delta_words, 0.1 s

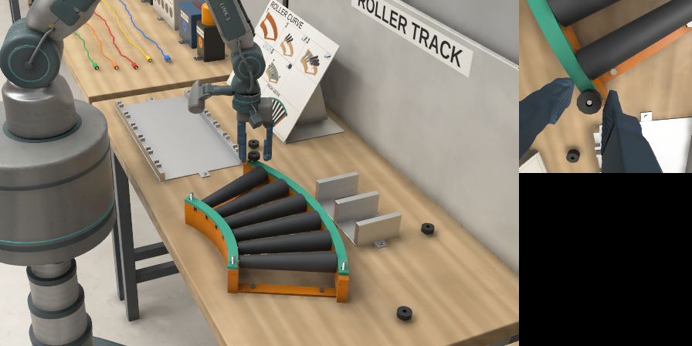R -9 901 1543, 0 100 1, -100 0 -2, 41. Base. Camera 1838, 1 52 85, 100 -3 0

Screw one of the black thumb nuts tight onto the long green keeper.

R right 3 near 8 ccw 30 B500500500
